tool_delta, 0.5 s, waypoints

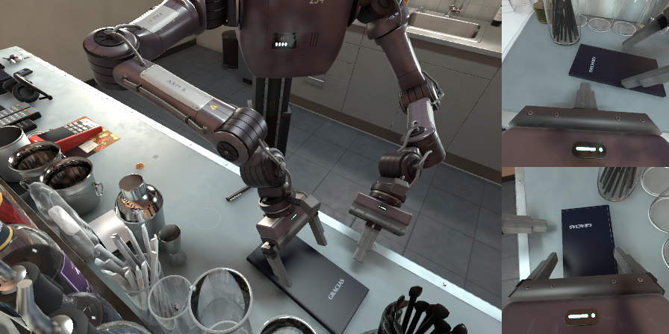R 120 525 287, 43 82 -39, -68 1 -73, 110. L 239 536 302, -44 57 -69, -84 0 54, 0. Camera 563, 2 69 72, 100 -3 0

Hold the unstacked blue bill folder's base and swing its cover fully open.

R501500504 L500500501500500500501
